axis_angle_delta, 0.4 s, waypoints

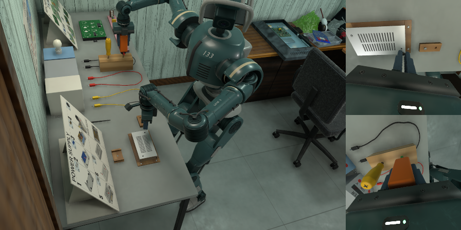R 240 -506 164, 0 0 -100, -97 25 0, 42. L 374 28 73, 0 0 -100, -47 -89 0, 7. Base. Camera 878 861 1129, -44 -56 -70, -85 51 12

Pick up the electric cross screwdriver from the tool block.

right position: 0.0 0.0 0.0; rotation: -0.16 0.98 -0.14 0.7; gripper: 2.8
left position: 0.1 0.3 -0.2; rotation: 0.18 -0.23 0.95 0.6; gripper: 0.0
base: 0.0 0.1 0.0
